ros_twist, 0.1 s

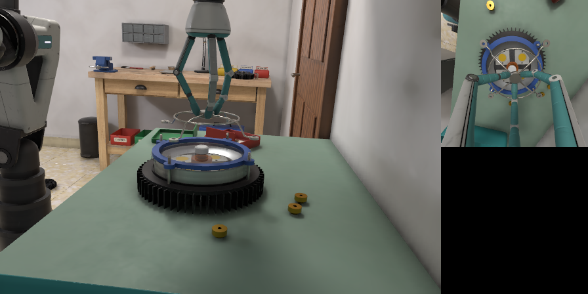R 543 -205 160, 1 1 -100, 98 -21 1, 24, tips 0 -17 199, 17 11 199, -15 8 199. Base. Camera 612 -910 294, -5 96 -28, 100 7 4

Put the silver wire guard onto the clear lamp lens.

twist: {linear: {x: -0.003, y: -0.001, z: -0.012}, angular: {x: 0.00, y: 0.00, z: 0.00}}
gripper: {position: 0.009}
thumb: {thumb_x: 0.000, thumb_y: 0.000, thumb_z: 0.000}
index: {index_x: 0.000, index_y: 0.000, index_z: 0.000}
middle: {middle_x: 0.000, middle_y: 0.000, middle_z: 0.000}
cmd_vel: {linear: {x: 0.000, y: 0.000}, angular: {z: 0.00}}
